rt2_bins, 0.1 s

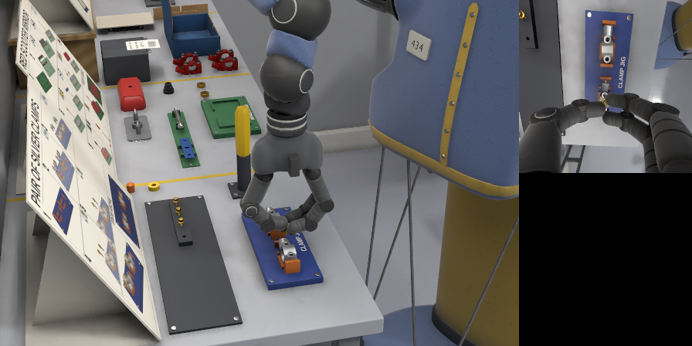R 580 86 73, -1 0 -100, -91 42 1, 0, tips 0 -11 158, 15 9 160, -15 7 159. Base. Camera 1288 977 813, -52 -70 -49, -80 60 -2

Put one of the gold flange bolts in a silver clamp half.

0 128 128 124 128 128 128 255 128 128 128 128 128 128 128 128 128 128 128 128
